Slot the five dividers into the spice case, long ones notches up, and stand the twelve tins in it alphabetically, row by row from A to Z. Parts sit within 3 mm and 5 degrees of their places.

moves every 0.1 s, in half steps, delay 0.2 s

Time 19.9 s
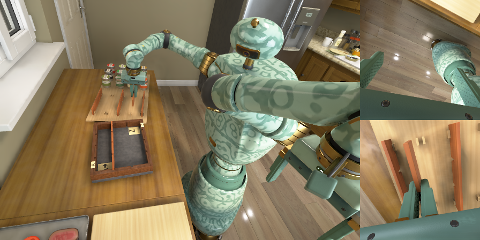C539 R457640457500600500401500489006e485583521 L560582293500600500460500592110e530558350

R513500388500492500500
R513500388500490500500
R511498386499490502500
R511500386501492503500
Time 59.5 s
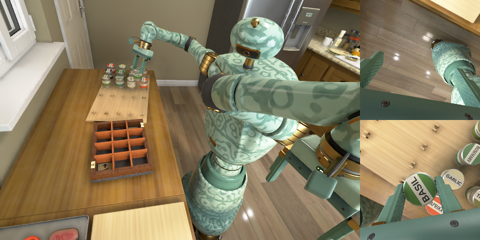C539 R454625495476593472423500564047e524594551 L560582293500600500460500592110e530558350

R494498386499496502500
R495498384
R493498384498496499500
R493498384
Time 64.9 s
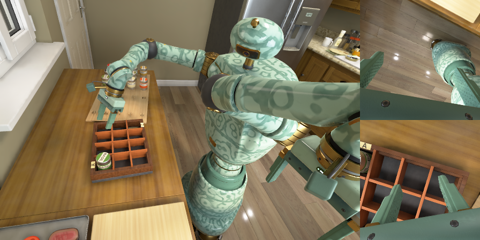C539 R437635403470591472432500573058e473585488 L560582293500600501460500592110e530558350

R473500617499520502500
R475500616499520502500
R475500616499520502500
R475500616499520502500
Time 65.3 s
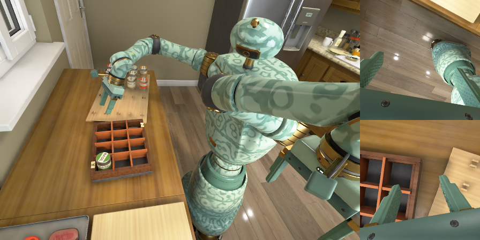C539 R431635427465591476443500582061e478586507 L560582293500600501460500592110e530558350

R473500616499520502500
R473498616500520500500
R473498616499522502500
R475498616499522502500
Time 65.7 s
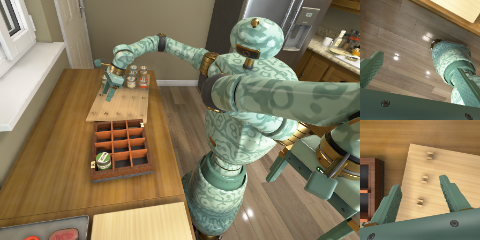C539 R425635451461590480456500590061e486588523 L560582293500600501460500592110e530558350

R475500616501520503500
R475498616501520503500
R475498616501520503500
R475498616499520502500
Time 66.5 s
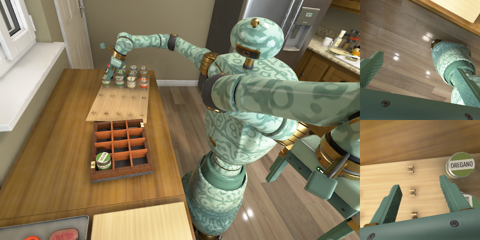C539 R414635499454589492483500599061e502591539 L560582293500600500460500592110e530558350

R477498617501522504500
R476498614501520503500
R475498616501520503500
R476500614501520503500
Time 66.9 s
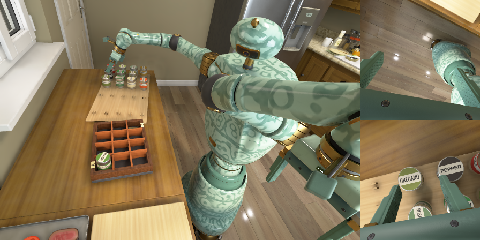C539 R409635523452588499498500600061e505592542 L560582293500600500460500592110e530558350

R477504612501520503500
R477508604501518503500e481492487
R486516573501514503500
R492520542501508503500
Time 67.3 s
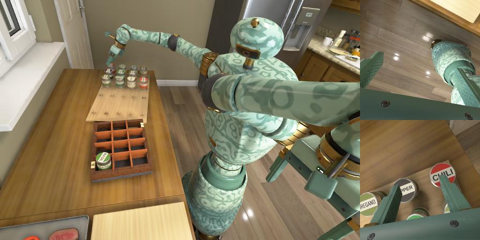C539 R403636546452587505511501599061e502592540 L560582293500600500460500592110e530558350

R497518514
hold
R500498500
hold
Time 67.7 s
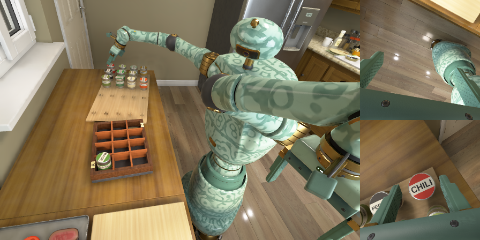C539 R402639551451587507515500599061e501592539 L560582293500600500460500592110e530558350

R500500500
R498514499
R498528499
R500536500
R502534501
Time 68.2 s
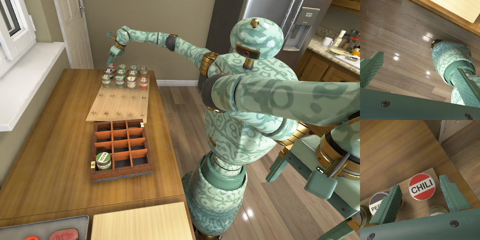C539 R402641552451587507515500599061e501592538 L560582293500600500460500592110e530558350

R502526501
R502516501502500501460
R500506500500500500460
R500498500500500500460
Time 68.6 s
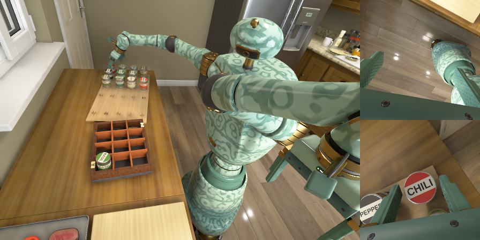C539 R402648552451587507515500599061e500594538 L560582293500600500460500592110e530558350

R500498500500500500490
R500498500500500500490
R502498501500500500490
hold
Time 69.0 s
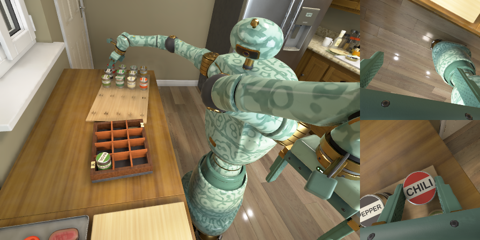C539 R402648552451587507515500599046e500594538 L560582293500600500460500592110e530558350

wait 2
R502476501
R503448499
R501418498
R503402492
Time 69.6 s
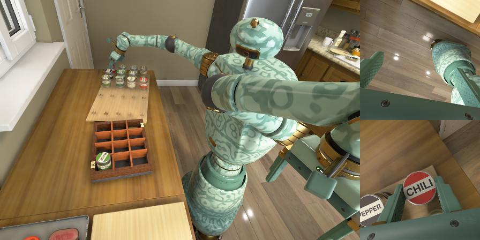C539 R402645552451587508515500599046e501593538 L560582293500600500460500592110e530558350

R508412463500494500500
R514436427500486500500
R519466401500480500500
R523486388500478500500
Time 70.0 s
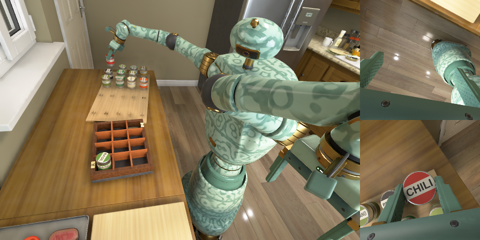C539 R403628547450587506512500599046e503589540 L560582293500600500460500592110e530558350

R525498384498476499500
R525500384498476499500
R527500384498476499500
R527500384498476499500
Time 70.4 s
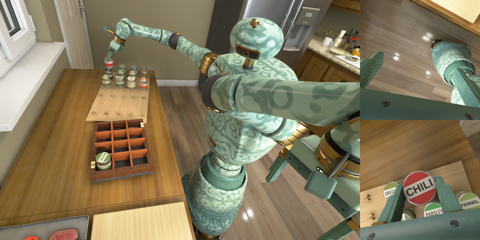C539 R408625524450586499497499600046e505590541 L560582293500600500460500592110e530558350

R525500384498476499500
R525500384498476499500
R525500382500476500500e476488483
R527498384500478500500
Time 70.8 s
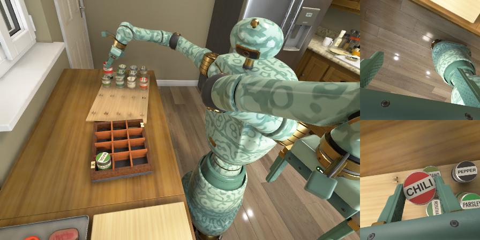C539 R413625501451586490480500598046e502590540 L560582293500600500460500592110e530558350

R527496384498478499500
R528500385499476497500
R526500386500476500500
R526498386500476500500
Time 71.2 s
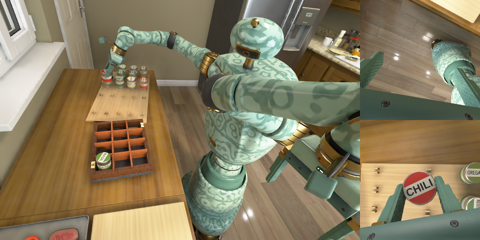C539 R418625477453587483465500594046e496588534 L560582293500600500460500592110e530558350

R526498386498476499500
R528498387498478499500e459486448
R528498387500478500500
R527498389499478502500
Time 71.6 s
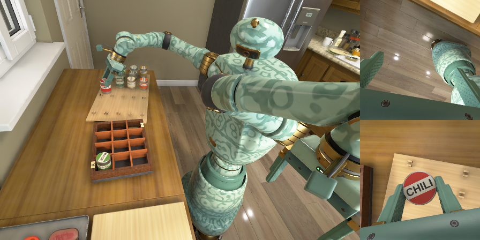C539 R424625453457587475450500586046e488586525 L560582293500600500460500592110e530558350

R525500388497476501500
R526498386498476499500
R528498387500478500500
R528498387500478500500
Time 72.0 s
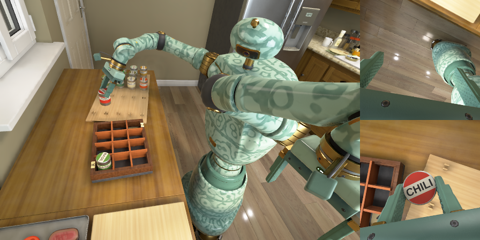C539 R429625430462587468436500577046e480584511 L560582293500600500460500592110e530558350

R527498389499478502500
R527496389497478501500e478492416
R527498389497478501500
R527498389500476500500
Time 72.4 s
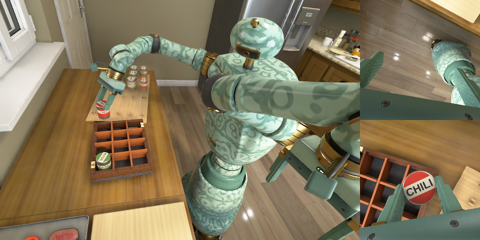C539 R435625406467587463425500566046e474583494 L560582293500600500460500592110e530558350

R526498393500478500500
R525498401499480502500
R518504428497486501500
R510510457497490501500
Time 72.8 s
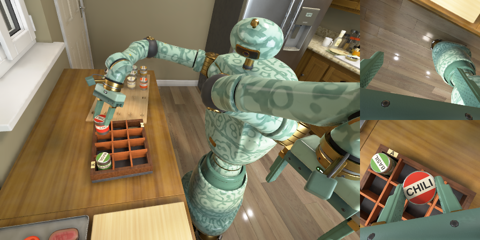C539 R441625383474587458415500553046e472583475 L560582293500600500460500592110e530558350

R504508482
R501502496
hold
hold
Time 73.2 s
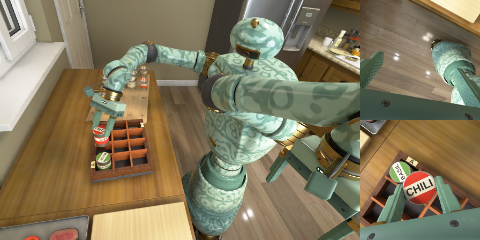C539 R443627375476586456412500548046e472584470 L560582293500600500460500592110e530558350

R501524503
R503550505
R503570505
R501570503
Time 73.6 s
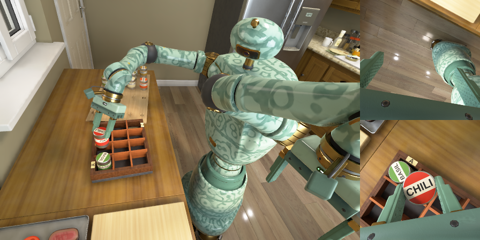C539 R443632375476586456412500548046e472587470 L560582293500600500460500592110e530558350

R500556500
R502538501
R502522501
R502510501
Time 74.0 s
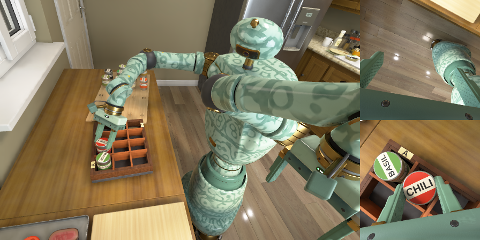C539 R443644376476586456412500548046e472594471 L560582293500600500460500592110e530558350

R502504501
R502502501500500500512
hold
hold
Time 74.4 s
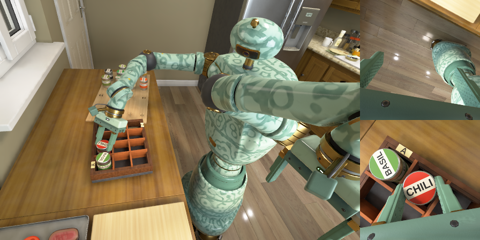C539 R443646376476586456412500548057e472595471 L560582293500600500460500592110e530558350

hold
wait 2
R499476502
R501454509
R504452544503502499500
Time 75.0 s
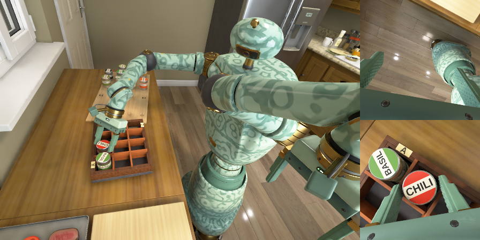C539 R443646376476586456412500548058e472594471 L560582293500600500460500592110e530558350

R508466583
R508482608503504499500
R509494617
R509500617503504499500
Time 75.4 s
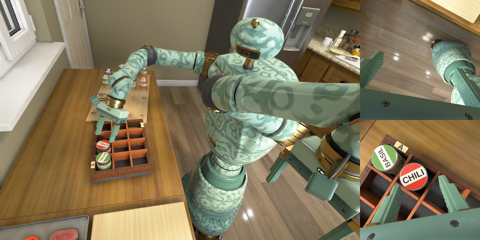C539 R444637387476587457413500549058e472590485 L560582293500600501460500592110e530558350

R509500615503504497500
R509500615
R509500615503502497500
R509500617503504497500
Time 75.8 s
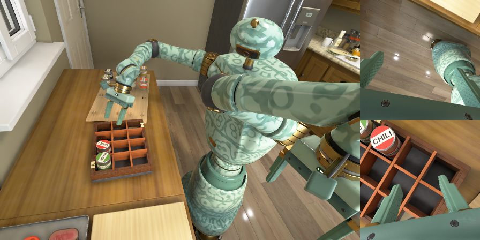C539 R445637411475588459414500551058e477590507 L560582293500600501460500592110e530558350

R509500615503504499503e556496591
R509500615503504499500
R509500617505504497500
R511500618
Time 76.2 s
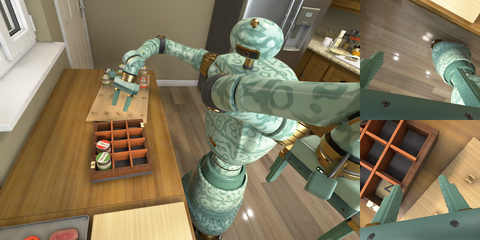C539 R447637434475588460416500554061e489590526 L560582293500600501460500592110e530558350

R511500618503504499500
R509500617503504499500
R509500617503504497500
R509502617503504497500
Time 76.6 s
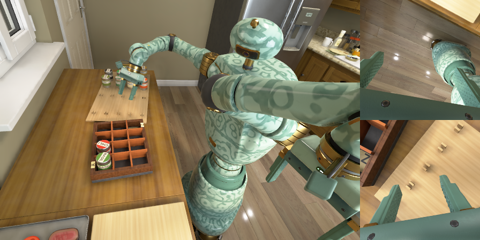C539 R448637458475589463417500556061e504592541 L560582293500600501460500592110e530558350

R509502617503504497500
R509500615
R509500617503504499500
R511500618505504497500e562512523
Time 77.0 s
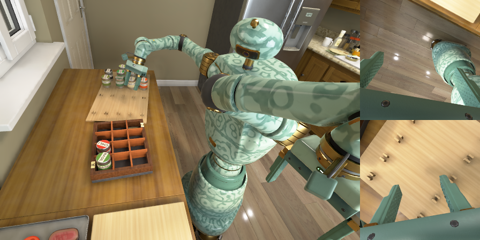C539 R450637482475590465418500558061e520593550 L560582293500600501460500592110e530558350

R509500615505504497500
R509500615503504499500
R509502617503504497500
R509500615503504497500
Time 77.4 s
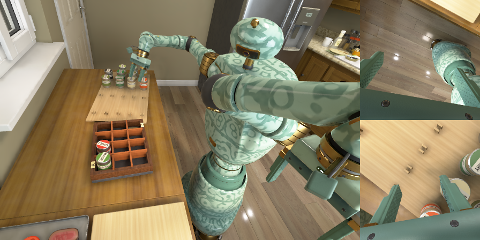C539 R451637506475591467420500560061e532595554 L560582293500600500460500592110e530558350

R510500613503504499500
R509500615504504499500e522500503
R509500615505504497500e510500501
R508500613503504497500e500496500
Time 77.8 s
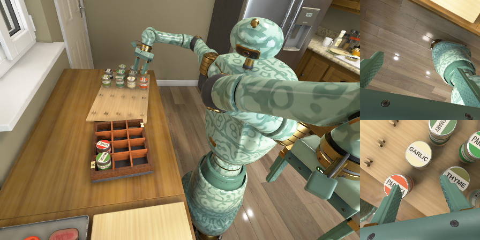C539 R453638530476592468421500562061e539594555 L560582293500600501460500592110e530558350

R509502604503504499500
R506508576503504499500
R504514546
R502512520
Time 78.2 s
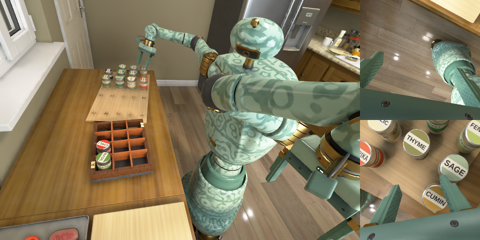C539 R454638552476592470423500564061e539593555 L560582293500600500460500592110e530558350

R500504506
hold
hold
hold
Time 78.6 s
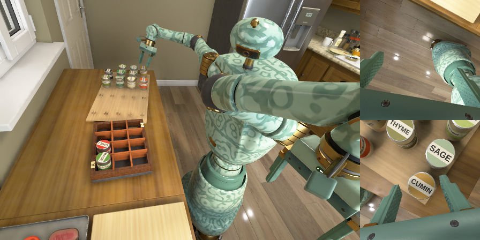C539 R455640556476593471423500564061e538593555 L560582293500600500460500592110e530558350

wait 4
R501514498
R501528498
R500534500
R502532501
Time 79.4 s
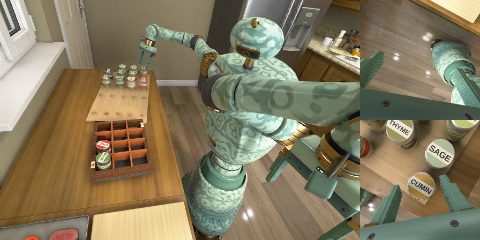C539 R454642556476593471423500564061e538593555 L560582293500600500460500592110e530558350

R502524501
R502514501500500500460
R500504500500500500460
R500500500502500501460
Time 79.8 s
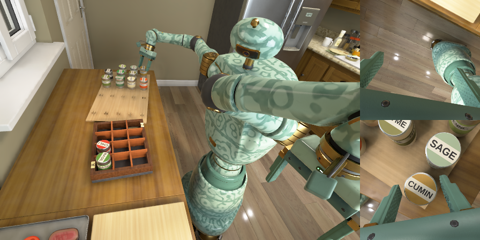C539 R455648556476593471423500564061e538594555 L560582293500600500460500592110e530558350

R500498500500500500490
R502498501500500500490
R502500501500500500490
hold
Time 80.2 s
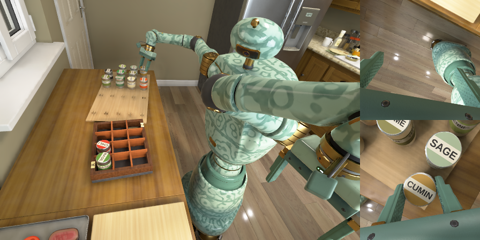C539 R454648556476593471424500564047e538594555 L560582293500600500460500592110e530558350

hold
R500498500
hold
hold
R500474500e500502500
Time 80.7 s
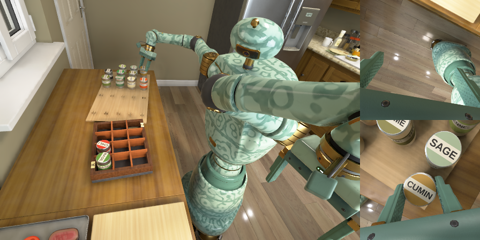C539 R454648556476593471424500564047e538594555 L560582293500600500460500592110e530558350

R501446496e504498499
R499418483
R498408461500498500500
R492418430
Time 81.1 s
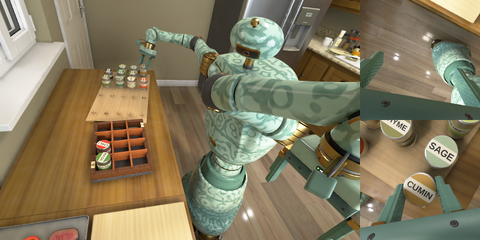C539 R455641556476593472424500565047e538593555 L560582293500600500460500592110e530558350

R490442406498496499500
R487468388498496499500e480506497
R487484384498494499500
R487492382
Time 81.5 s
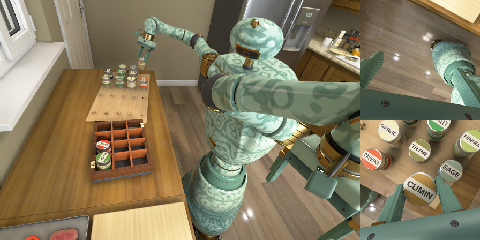C539 R453626540476593471423500563047e536592554 L560582293500600500460500592110e530558350

R488498380500496500500
R488498380499496502500
R487498382497494501500
R487498382
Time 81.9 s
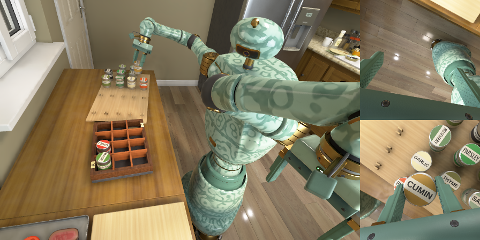C539 R451625516477593471421500561047e529592553 L560582293500600500460500592110e530558350

R488500380498496499500
R488498380500494500500
R488498380
R487498382497496501500
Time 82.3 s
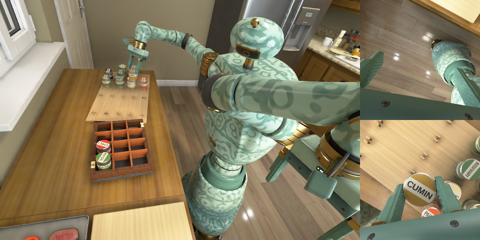C539 R448625491478593470419500559047e516591548 L560582293500600500460500592110e530558350

R489500382497496501500
R489498382499494502500e423492442
R489498382e423490434
R487496382500496500500e427490429
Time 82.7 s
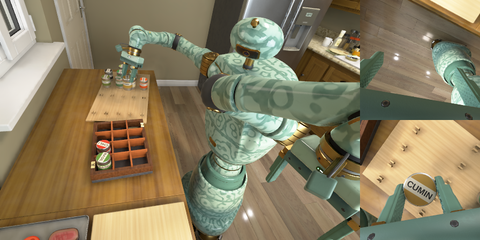C539 R446625467479593469417500556047e499591537 L560582293500600500460500592110e530558350

R487498382498496499500e428494419
R487498382497494501500e436494415
R489500382
R489498384499496502500
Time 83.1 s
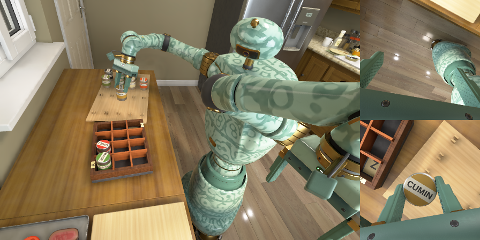C539 R443625442481593469415500553047e484589520 L560582293500600500460500592110e530558350

R489498384499496502500
R487498384499496502500
R487498384500496500500
R488498386500496500500
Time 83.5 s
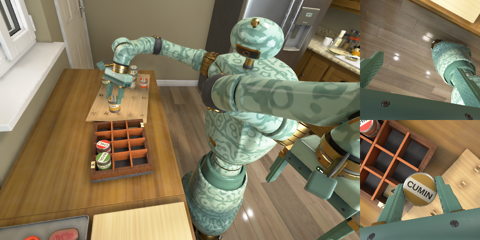C539 R441625418481593468414500551047e475588499 L560582293500600500460500592110e530558350

R488500392497496501500
R491506421
R495512454499498502500
R496508482
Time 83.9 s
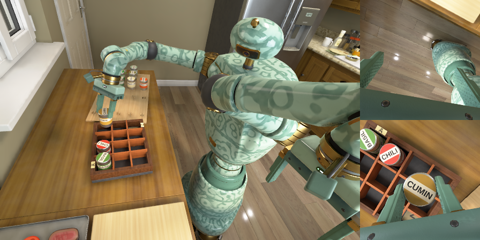C539 R439626394483593468412501548047e472587479 L560582293500600500460500592110e530558350

R499502496
hold
hold
hold
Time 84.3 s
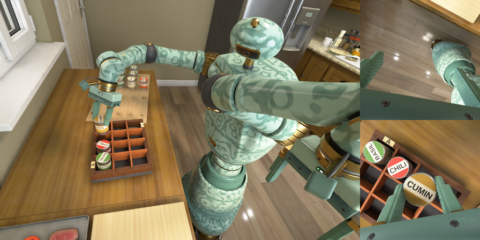C539 R439627390482593467412500548047e472588476 L560582293500600500460500592110e530558350

hold
hold
R501498503
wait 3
R502524501
R502550501
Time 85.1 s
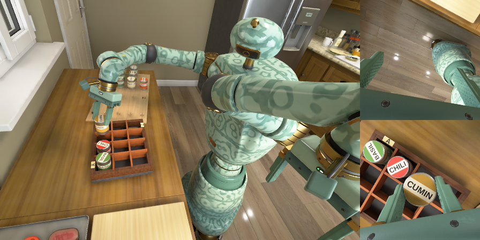C539 R438627391482593467412500548047e472588476 L560582293500600500460500592110e530558350

R501568503
R500568500
R502556501
R502540501
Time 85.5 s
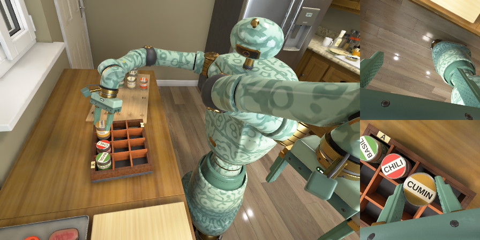C539 R438638391482593468412500548047e472595477 L560582293500600500460500592110e530558350

R502522501
R500510500
R502504501
R502502501500500500511
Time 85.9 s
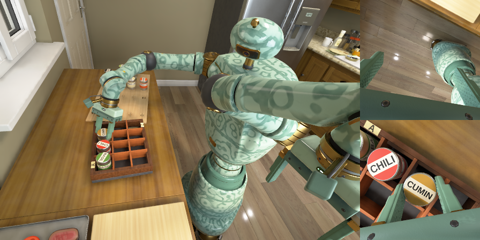C539 R438646391482593467412500548047e472598477 L560582293500600500460500592110e530558350

hold
hold
hold
hold
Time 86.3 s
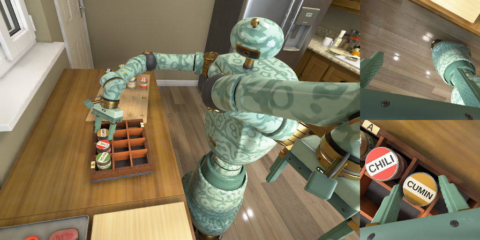C539 R439646391482593467412500548058e472598477 L560582293500600500460500592110e530558350

hold
R500476500
R500454506
R498446537499504502500
R494452574500508500500
R489470600500512500500
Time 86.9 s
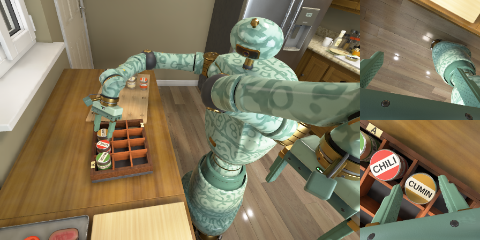C539 R438640392482593467412500548058e472594480 L560582293500600500460500592110e530558350

R488488610500514500500
R489500613501514498500
R490500615501512498500
R490500615501512498500
